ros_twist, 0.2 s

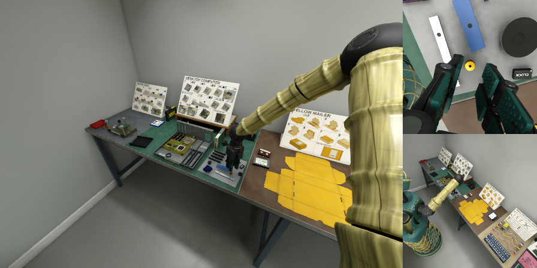R 697 -296 80, 0 0 -100, 29 -96 0, 29. Base. Head -10 35. Camera 137 -16 727, 81 -14 -57, -17 -98 0

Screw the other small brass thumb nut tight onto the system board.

twist: {linear: {x: 0.000, y: 0.002, z: -0.095}, angular: {x: 0.00, y: 0.00, z: 0.00}}
gripper: {position: 0.029}
cmd_vel: {linear: {x: 0.000, y: 0.000}, angular: {z: 0.00}}
head: {pan: 0.00, tilt: 0.00}
